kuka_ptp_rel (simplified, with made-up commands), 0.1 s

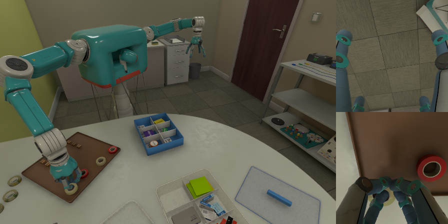R joints 60 86 -94 74 108 -55 -58, 401 -623 41, 0 -1 -100, 61 79 -1, 8, tips 0 -10 123, 3 0 121, 0 11 123, -16 0 123. L joints 36 94 -20 113 101 -99 123, 363 455 275, 0 0 -100, 0 -100 0, 126, tips 0 73 123, 73 0 123, 0 -73 123, -73 0 123. Torso joints 426. Base. Camera 937 -741 645, -47 68 -56, 82 57 0

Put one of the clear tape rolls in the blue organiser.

R: PTP_REL {A1 2.31, A2 2.38, A3 0.68, A4 4.14, A5 -1.51, A6 -2.35, A7 5.01}
R: GRIP(0.0)
